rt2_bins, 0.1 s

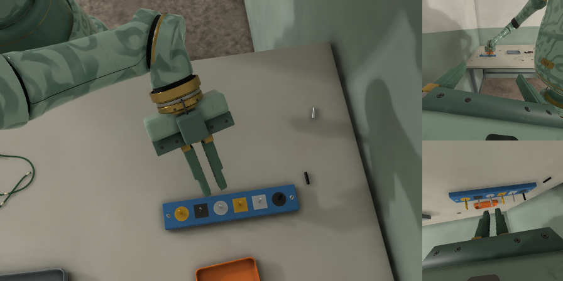R 351 -610 66, 11 -82 -56, 99 13 0, 13. L 358 108 234, -7 -99 -8, -96 9 -26, 110. Camera 325 -744 658, 7 31 -95, 96 -27 -2

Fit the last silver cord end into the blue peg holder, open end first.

0 130 129 131 130 129 131 225 128 128 128 128 128 128 0
